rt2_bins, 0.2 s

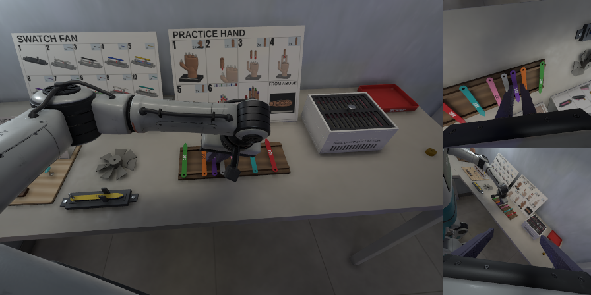R 300 -362 423, 54 55 -64, 83 -47 29, 128. L 506 156 37, 28 39 -88, -35 89 28, 17. Base. Head 17 49. Camera 145 23 516, 63 19 -75, 29 -96 0

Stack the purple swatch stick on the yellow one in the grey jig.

0 128 128 128 128 128 128 0 129 125 128 128 128 128 220 128 128 128 128 128
